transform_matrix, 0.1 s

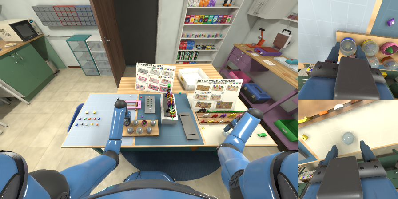R 435 -632 896, 0 0 -100, -9 -100 0, 73. L 521 190 884, 0 0 -100, -6 -100 0, 51. Base. Head 0 49. Camera 109 0 1630, 66 0 -75, 0 -100 0
right matrix: 0.996 -0.086 -0.001 0.435 -0.086 -0.996 0.002 -0.632 -0.001 -0.002 -1.000 0.896; gripper: 0.073
left matrix: 0.998 -0.061 0.001 0.521 -0.061 -0.998 0.002 0.190 0.000 -0.002 -1.000 0.884; gripper: 0.051
base: 0.000 0.000 0.000
head: -0.002 0.849

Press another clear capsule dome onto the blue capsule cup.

right matrix: 0.996 -0.086 0.000 0.435 -0.086 -0.996 0.002 -0.632 -0.001 -0.002 -1.000 0.896
left matrix: 0.998 -0.061 0.001 0.521 -0.061 -0.998 0.003 0.190 0.000 -0.003 -1.000 0.884; gripper: 0.044
head: -0.005 0.849
